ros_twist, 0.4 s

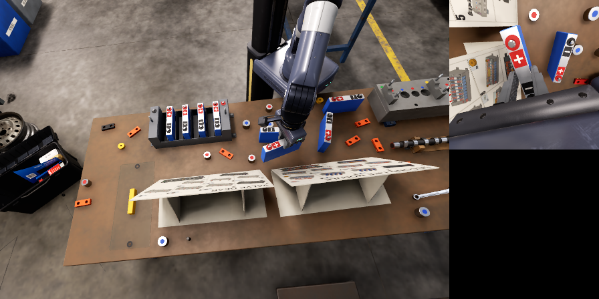R 317 -336 1057, 0 0 -100, -97 25 0, 26. Base. Camera 527 -678 1756, -39 21 -90, 58 81 -7

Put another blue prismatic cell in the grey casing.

twist: {linear: {x: -0.136, y: -0.150, z: 0.085}, angular: {x: 0.00, y: 0.00, z: 0.67}}
gripper: {position: 0.000}
cmd_vel: {linear: {x: 0.000, y: 0.000}, angular: {z: 0.000}}
